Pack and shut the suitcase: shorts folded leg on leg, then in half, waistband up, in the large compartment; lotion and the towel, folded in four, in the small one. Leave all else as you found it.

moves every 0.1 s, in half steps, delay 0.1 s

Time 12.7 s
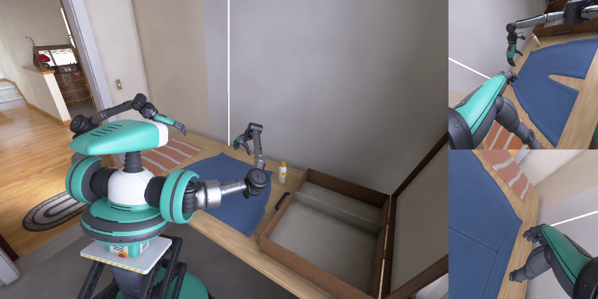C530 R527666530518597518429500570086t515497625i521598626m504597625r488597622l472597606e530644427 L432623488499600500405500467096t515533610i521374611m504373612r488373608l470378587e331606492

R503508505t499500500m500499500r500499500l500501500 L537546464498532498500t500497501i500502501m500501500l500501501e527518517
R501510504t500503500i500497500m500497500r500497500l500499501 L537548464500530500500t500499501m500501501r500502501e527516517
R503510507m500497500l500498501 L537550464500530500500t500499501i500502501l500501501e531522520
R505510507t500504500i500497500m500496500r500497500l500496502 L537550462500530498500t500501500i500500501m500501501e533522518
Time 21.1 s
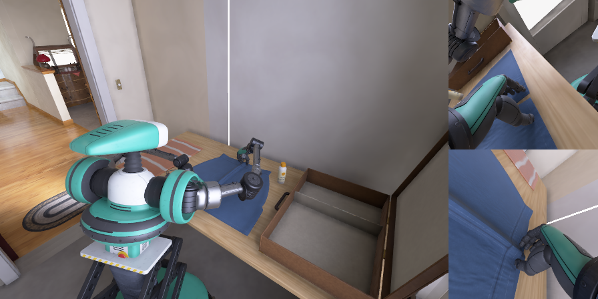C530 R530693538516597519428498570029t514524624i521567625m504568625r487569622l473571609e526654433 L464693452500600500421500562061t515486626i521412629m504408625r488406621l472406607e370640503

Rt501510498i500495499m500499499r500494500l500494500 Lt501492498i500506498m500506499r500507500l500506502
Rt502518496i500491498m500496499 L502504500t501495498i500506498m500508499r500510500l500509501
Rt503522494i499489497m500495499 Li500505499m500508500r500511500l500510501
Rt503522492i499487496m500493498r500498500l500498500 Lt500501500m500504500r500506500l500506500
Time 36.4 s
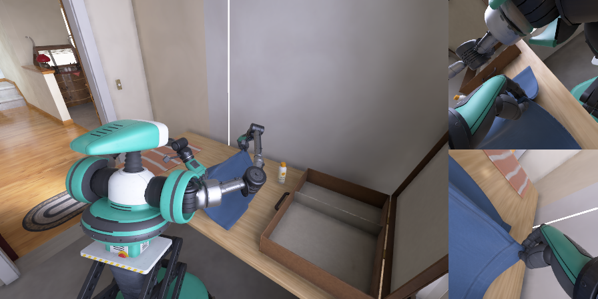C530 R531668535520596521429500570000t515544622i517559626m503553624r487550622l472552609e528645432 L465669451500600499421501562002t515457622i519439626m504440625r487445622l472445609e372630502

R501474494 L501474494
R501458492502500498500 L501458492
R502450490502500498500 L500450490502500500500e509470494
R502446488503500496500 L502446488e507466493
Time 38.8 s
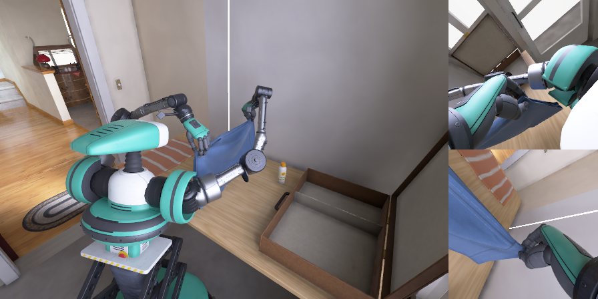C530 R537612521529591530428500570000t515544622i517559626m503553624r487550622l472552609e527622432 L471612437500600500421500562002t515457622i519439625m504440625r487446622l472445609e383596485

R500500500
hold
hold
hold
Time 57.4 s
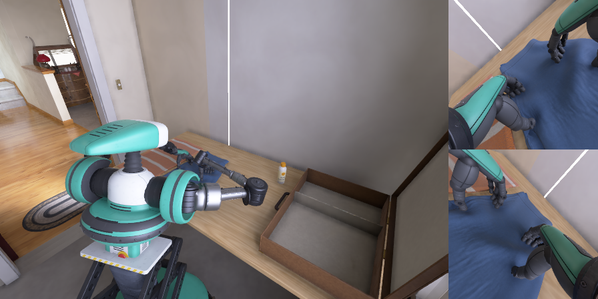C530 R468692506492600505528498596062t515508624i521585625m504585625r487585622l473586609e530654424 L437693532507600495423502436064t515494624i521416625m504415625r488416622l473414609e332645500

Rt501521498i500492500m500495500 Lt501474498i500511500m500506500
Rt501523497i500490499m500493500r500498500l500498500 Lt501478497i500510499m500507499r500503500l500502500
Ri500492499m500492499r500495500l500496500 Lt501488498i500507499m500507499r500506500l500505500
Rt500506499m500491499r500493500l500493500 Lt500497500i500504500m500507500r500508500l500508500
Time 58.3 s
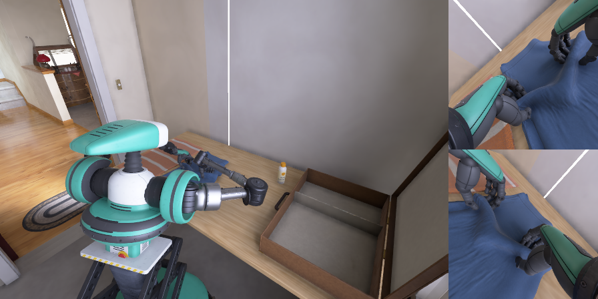C530 R468692506493600505528497596031t516529623i521572624m504577625r487571622l472573609e530654424 L437693532507600495423503436030t516472623i521430625m505424625r488430622l472428609e332645500

Rt499487501i500506500m499503500r500508499l500508500 Lt499512501i500492500m500497500r500491500l500491500
Rt500488500i500504500r500507499 Lt500511501m500497501
Rt500489500m499502500r500503500 Lt500510500i500498500m500497500
Rt500491500 Lt500509500
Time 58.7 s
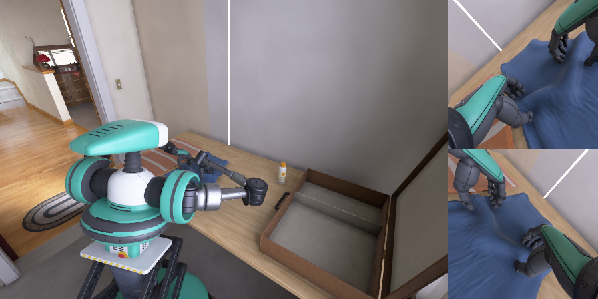C530 R468692506493600505528497596045t515519624i521578625m504579625r487579621l472581609e530654424 L437693532507600495423502436045t515482624i521421625m504422625r488421622l472419609e332645500

Rt500493501m500501501
Rt500502501i500499500r500495500l500496500 Lt500498500i500501500m499500500r500504500l500504500
Rt500511499i500495499m500499500r500494500l500495500 Lt501489500i500504500m500502500r500505500l500506500
Rt501519497i500491499m500496499 Lt501481498i500508499m500504500
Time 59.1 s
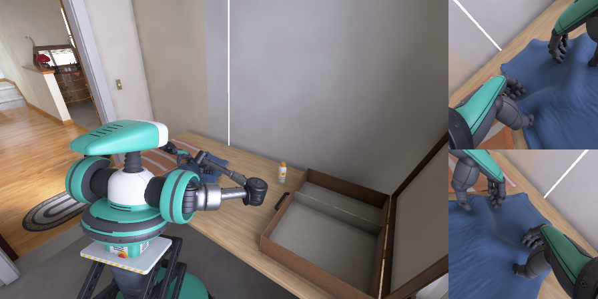C530 R468692506492600505528497596051t515514624i521579625m504579625r487579622l472581609e530654424 L437693532507600495423502436051t515487624i521421625m504421625r488421622l472419609e332645500

Rt501523495i500490498m500494499l500498500 Lt502476495i500511498m500506499
Rt501522495i500490499m500492499r500497500l500497500 Lt502476494i499512498m500508499r500504500l500503500
Rt500510498r500495500l500495500 Lt501489497i500507499r500505500l500505500
Rt500500501i500497500m500494500r500494500l500494500 Lt499501501i500502500m500506500r500506500l500506500
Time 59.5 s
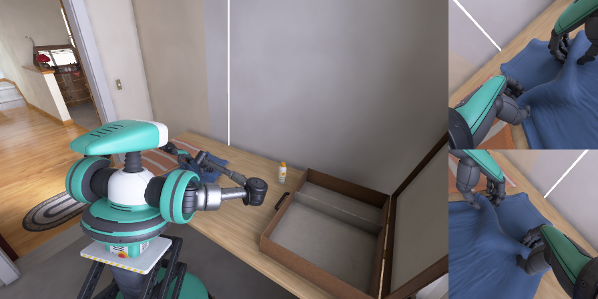C530 R468692506493600505528497596022t516536620i521568624m504576624r487574622l472576609e530654424 L437693532507600495423502436020t517463620i521432624m504425624r488426622l472425609e332645500

Rt499495502i500499500 Lt499505503i500500501r500505500
Rt499493503i500501501m500497501r500498500l500499500 Lt499507503i500499501m500502501r500502500l500501500
Rt499489503i500505501m499499501r500502500l500503500 Lt499511503i500496501m499500501r500497500l500497500
Rt499487502i500506501m499500501r500504500l501505500 Lt499514502i500494501m499498501r500495500l500495500
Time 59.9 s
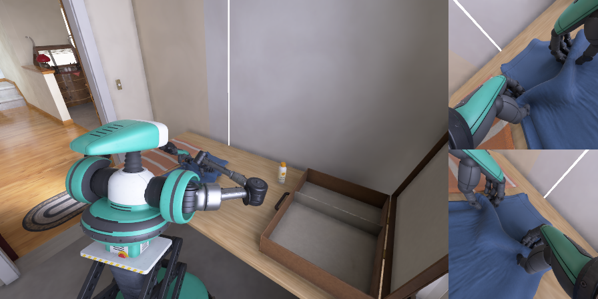C530 R468692506493600505528497596021t516534622i521566624m505573624r487569622l472570609e530654424 L438693532507600495423503436018t516465622i521434624m505429624r488432622l472430609e332645500

Rt499488502i500505501r500504500 Lt499513502i500494501l500495500
R500508498t500489501 Lt499511501
Rt500491501l500501500 Lt500509501
Rt500492501 Lt500508501
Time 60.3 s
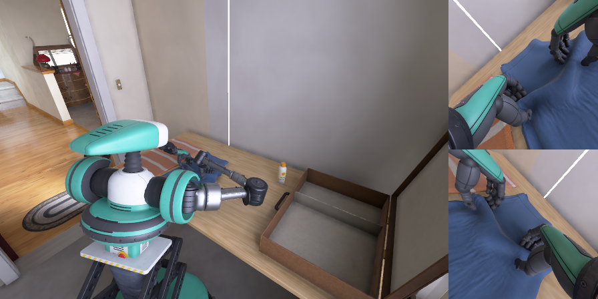C530 R468692506493600505528497596034t515524624i521572626m504574625r487573622l473575609e530654424 L437693532507600495423503436034t515477624i521428625m504427625r488427622l472425609e332645500

Rt500498501i500499500m500497501r500498500l500498500 Lt500502501i500502500m500501501r500501500l500502500
Rt500504500i500497499m500499500r500494500l500494500 Lt500494499i500503499m500501500r500505500l500506500
Rt500511498i500494499m500498499 Lt501487498i500506499m500502499
Rt501517496i500491498m500496499l500496500 Lt501483497i500507499m500504499r500504500l500504500
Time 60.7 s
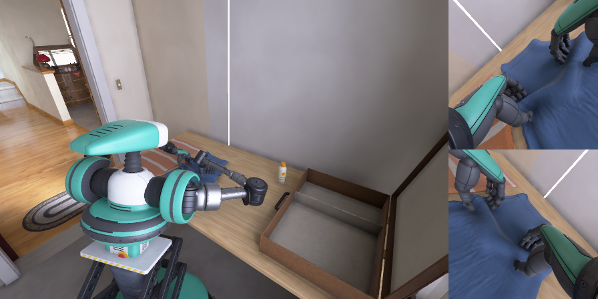C530 R468692506492600505528497596036t515521625i521571625m504574626r487571622l473573609e530654424 L437692532507600495423502436035t515479624i521429625m504428625r488429622l472427609e332645500

Rt501517496i500492499m500494499 Lt501484496i500507499m500505499l500502500
Rt501517495i499491498m500492499r500498500l500498500 Lt501485495i500509498m500507499r500503500l500503500
Rt501510497r500497500l500497500 Lt501493498i500505499r500504500l500504500
Rt501509497i500493498m500493499r500496500l500496500 Li500505499r500504500
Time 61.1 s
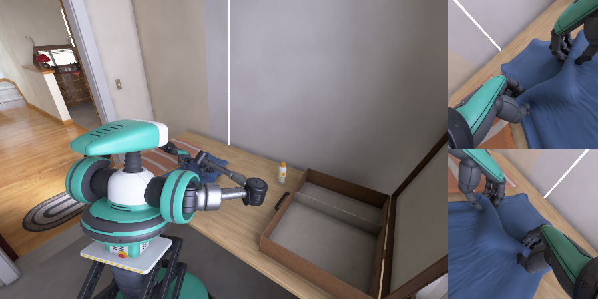C530 R468692506493600505528497596014t516538621i521563624m504571624r488567622l473569609e530654424 L438693532507600495423502436013t516462621i521436624m504431624r488433622l472432609e332645500

Rt500505499i500494499 Lt500499500i500503499l500503500
Rt501509497i500491498m500494499r500497500l500498500 Lt501492498i499507499m500504500r500503500
Rr500496499l500498500 Ll500502500
Rt501514494i499488496m500495499l500498500 Lt502483493i499512497m500506499r499503500
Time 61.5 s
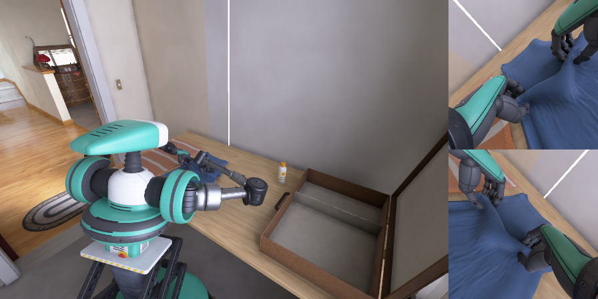C530 R468692506493600505528497596009t516540621i521562624m504565624r488565622l472565609e530654424 L437693532507600495423503436009t516461621i521437624m504435624r488437622l472436609e332645500

Rm500495499r500496499l500498500 Lt502482493i499513496m500507499r499503500l500502500
Rt502520491i499485495m500493498l500498500 Lt502479490i499515495m500507498r500503499l500503500
Rt502521490i500484494r500496500 Lm500507498r500504499
Rt502522490i500483494m500493498l500498500 Lt503476489i500516494m500508497l501503500
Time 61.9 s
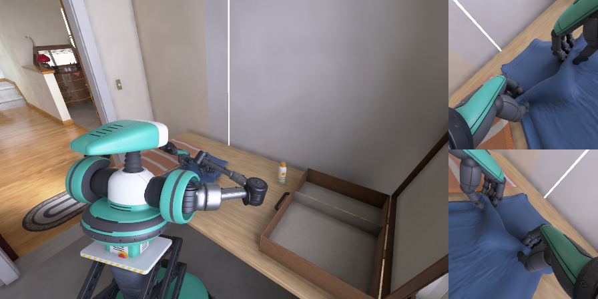C530 R468692506493600505528497596006t517542621i520562625m504563624r487563622l472562610e530654424 L437693532508600495423503436006t516459621i520439624m504438624r487439622l472439609e332645500

Rt502522489m500493498r500496500 Lt503476488i500517494m500509497r500504500
Ri499482494m500492498r500496499l500498500 Lt503475488
Rt502523489r500495499 Lm500509497l500501500
Ri498481493 Li499518493r500504499
Rt502524488i498481493m500492497l500499500 Lt503474487m501510496l500501500
Ri498480493m500491497r501493497l500498500
hold
Rt502525487 Ll500501500
Ri500479492
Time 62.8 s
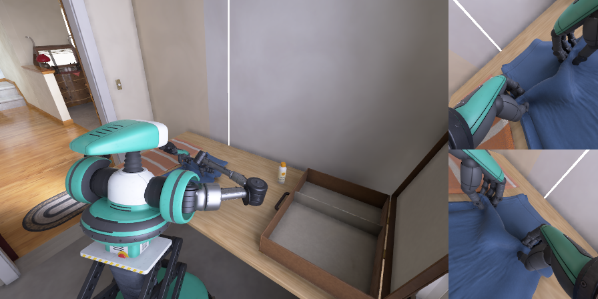C530 R468692506492600506527497596004t517542622i520561626m504560624r487558622l472558610e530654424 L437693532508600495423503436005t516459622i520440625m505439625r487442622l473442609e332645500

Rm501492497l500499500
hold
Rt502526487
Rm500491497
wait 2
R502500498498502500500i498479491l501499500 L498500502
R503488496498504500500 L498488502
R500470498t501527486 L498468502500500500500
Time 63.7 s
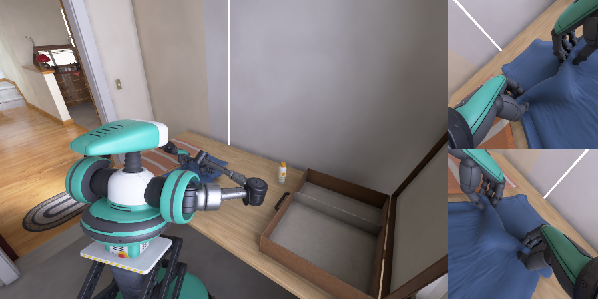C530 R468692506493600505528497596004t518542622i523561626m504560625r487558621l472556610e530654424 L437692532507600495423502436004t515459622i520440625m505439625r487442622l473443609e332645500

R500450500500504500500 L498450500i500519493r501503499
R500442498500504500500i497478491e500474512 L498442500500502500500e500470502
R502442500 L500442500
R502442502500502500500 L500442502t503473487m500509497r500504499
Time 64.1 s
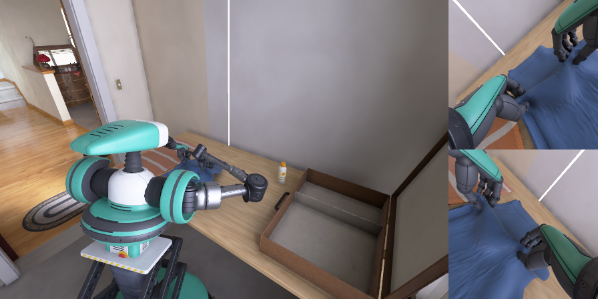C530 R468681506493600505531497595004t519541622i523561626m504559625r488557621l473556610e530651426 L437682532507600495422502437004t516459622i522440625m505440624r488442622l473443609e332641500

R502442502 L500444502
R502444500m501492496 L500444502502500498500t503473486l500501500
R502444500 L502442500t503472486i498520492m500510496
R504442503 L502442500l500501500
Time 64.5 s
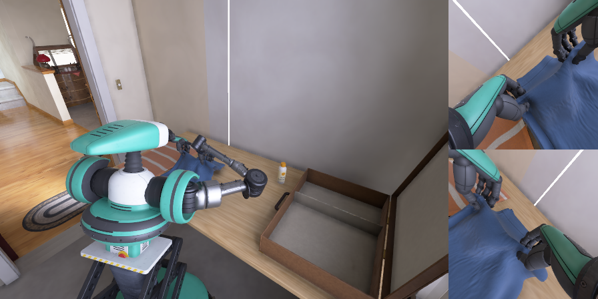C530 R469669507493600506531497595004t519541622i523561626m504559625r488557621l473556610e530646429 L437670532508600495422503437004t516459622i522440625m505440625r487443623l473443609e332636500

R504442503 L500444502r500504499e510474502
R504444503502500500500 L500444502l500501500e504470499
R503444505 L502444502
R505442505502498498500 L502442500502498498500
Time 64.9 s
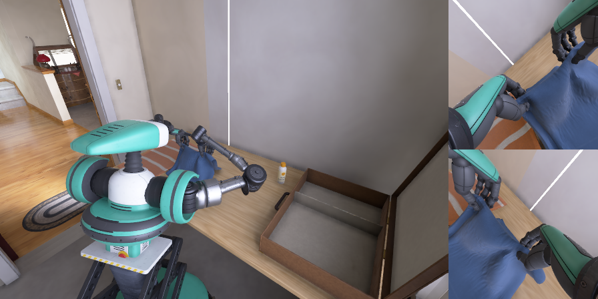C530 R469657507492600506531496595004t519541622i523561626m505559625r488556621l473556610e529642432 L438657533508600495422504437004t516459623i521440625m505441625r487443623l473444609e334631500

R507444507502496498500e496474509 L502444500502496498500
R506444509500494500500 L504442501500494498500
R508444510500494500500 L504444501500494500500
R508444510502494498500 L504444503502492500500
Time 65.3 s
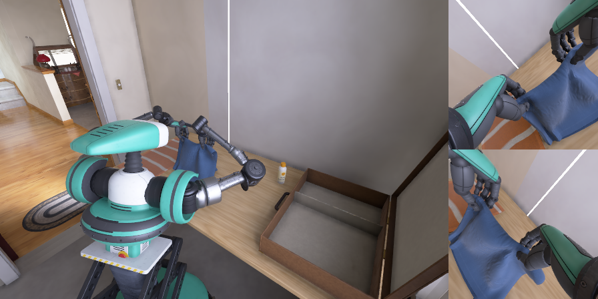C530 R471645509493600507528496596004t519541622i522561626m505559624r488556621l473556610e528637434 L439645533510599496425505435004t516459623i521440625m505441625r487443623l473445609e336626501

R510444510502492498500 L504444503502492498500
R510444512502492500500 L504444501502492498500
R512444514504492501500 L504444503502490498500e513466494
R511448516502490500500 L503446505502490498500
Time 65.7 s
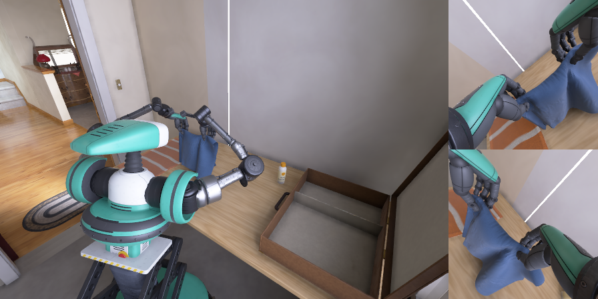C530 R473633512493599508523494597004t519541622i522561626m505559624r488556621l473556610e526633437 L440633533511599498429506430004t516459623i521440625m505441625r487443623l473445609e340621500

R513448519502490498500 L501448504502490498500
R512450522504490499500 L501450504502488498500
R509452528504488501500 L503452507502486498500
R509454532502486500500 L503456509502486498500
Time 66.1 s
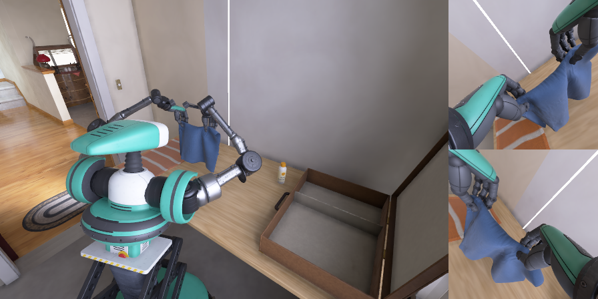C530 R476622517493599509515492599004t519542622i522561626m505559624r488556621l473556610e524629440 L440622535512599501435508424004t516459623i521440625m505441625r487443623l473445609e343614499

R508456534502484500500e483476517 L500458510502486498500
R508460538504484501500 L500458510502484498500
R507460540504484499500 L501460508502484498500
R509464540504484499500 L501464508502484500500
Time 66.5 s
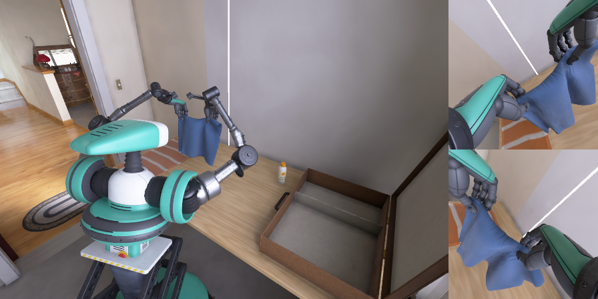C530 R477613525491599510503491600003t519542622i522561626m505558624r488556620l473556610e520624444 L440613537513599503444510418004t515459623i521440625m505441625r487443623l473445609e347609498

R507464542504484501500 L500466510502482500500
R506464544504484501500 L500464512504482499500
R506464544504482501500 L500466510504484499500
R506464544504482501500 L500466510502482498500
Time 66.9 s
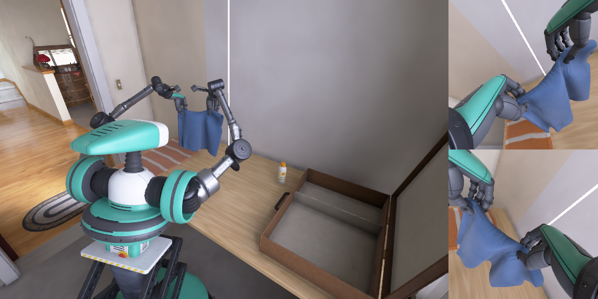C530 R479605535490599510490489599003t519542622i522561626m505558624r488556620l473556610e513620450 L441605540513599507455512411004t515459623i521440625m505441625r487443623l473445609e351604496

R508466544504482501500 L500468510502482498500
R506472534504486499500 L501472508502486498500
R504482523504492499500 L499482506502490500500e510484490
R502490511502496500500 L500490502
